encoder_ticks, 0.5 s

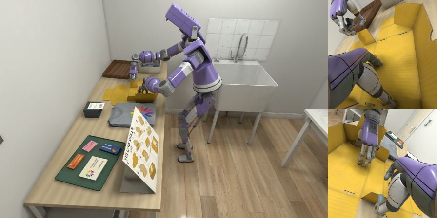R joints 67 24 -39 63 83 -76 -69, 551 -96 880, 1 12 -99, 9 99 12, 26, tips 16 19 107, 17 75 107, 6 44 74, -10 40 66. L joints 73 43 -85 103 51 -42 12, 440 62 818, -1 3 -100, -58 82 4, 96, tips 15 7 125, 21 -100 125, 4 -111 124, -12 -101 121. Torso joints 478. Base. Camera 229 1553 1796, 2 -80 -60, -100 -4 3
2806,2317,1606,2766,2990,1182,1258,26,16,19,107,17,75,107,6,44,74,-10,40,66,2877,2535,1076,3219,2629,1571,2183,96,15,7,125,21,-100,125,4,-111,124,-12,-101,121,478,0,0,2048

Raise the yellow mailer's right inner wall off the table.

2715,2455,1680,2817,3070,1127,1147,25,16,19,107,16,74,108,6,44,75,-10,40,66,2882,2523,1068,3203,2642,1551,2179,82,15,7,125,21,-100,125,3,-98,126,-12,-101,121,478,0,0,2048
